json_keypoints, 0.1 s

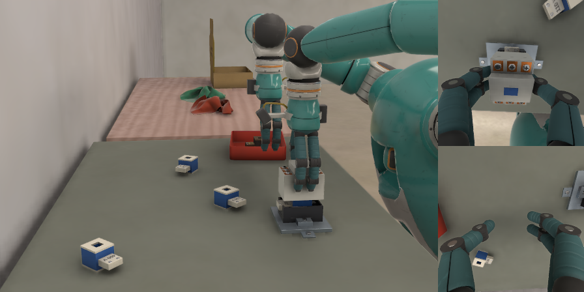R 419 26 953, 1 3 -100, -5 100 3, 51, tips 0 -35 145, 12 34 147, -12 34 147. L 381 236 935, 0 1 -100, 5 -100 -1, 47, tips 0 32 145, 12 -32 146, -12 -32 146. Base. Camera 543 1149 1237, -1 -97 -26, -100 2 -1
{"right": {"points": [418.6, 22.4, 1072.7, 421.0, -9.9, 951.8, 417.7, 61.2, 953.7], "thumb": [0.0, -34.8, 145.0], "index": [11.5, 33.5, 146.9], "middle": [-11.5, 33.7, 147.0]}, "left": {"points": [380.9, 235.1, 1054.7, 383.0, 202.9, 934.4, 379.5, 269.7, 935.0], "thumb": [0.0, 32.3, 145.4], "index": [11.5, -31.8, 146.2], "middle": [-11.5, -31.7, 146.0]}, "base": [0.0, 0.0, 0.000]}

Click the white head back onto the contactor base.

{"right": {"points": [418.6, 22.6, 1072.9, 421.1, -9.9, 951.9, 417.7, 61.6, 953.9], "thumb": [0.0, -35.1, 145.0], "index": [11.5, 33.7, 146.8], "middle": [-11.5, 33.8, 146.9]}, "left": {"points": [380.9, 235.1, 1047.7, 382.6, 210.3, 927.4, 379.9, 262.4, 927.9], "thumb": [0.0, 0.6, 135.0], "index": [11.5, -5.8, 138.3], "middle": [-11.5, -5.3, 137.4]}, "base": [-0.1, -0.2, 0.000]}
